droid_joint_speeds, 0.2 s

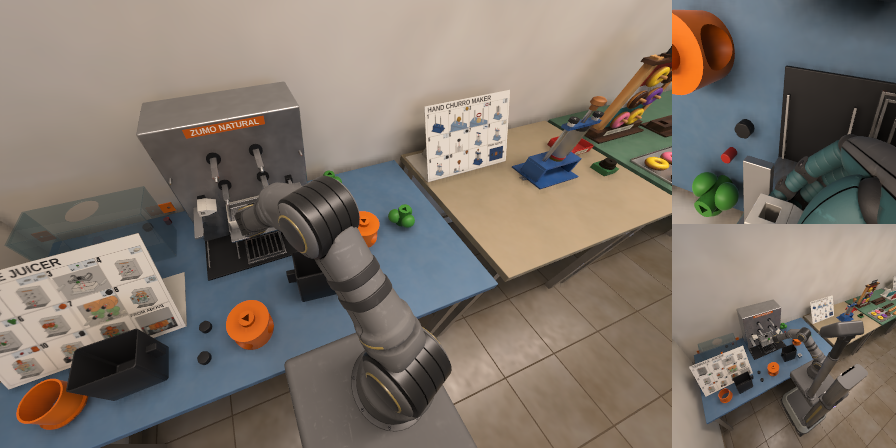R joints -22 39 3 98 -79 48 -56, 586 43 210, 76 -64 -1, 0 1 -100, 20, tips 12 23 105, 18 55 106, 4 56 105. Torso joints 577. Base. Camera 12 132 784, 60 -23 -77, -36 -93 0

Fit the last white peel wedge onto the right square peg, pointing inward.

[0.03, 0.09, 0.01, -0.18, 0.08, 0.02, -0.08, 0.94, 0.000, 0.000, 0.000, 0.000, 0.000, 0.000, 0.000, 0.000, 0.000, 0.000, 0.000, 0.000, 0.00]
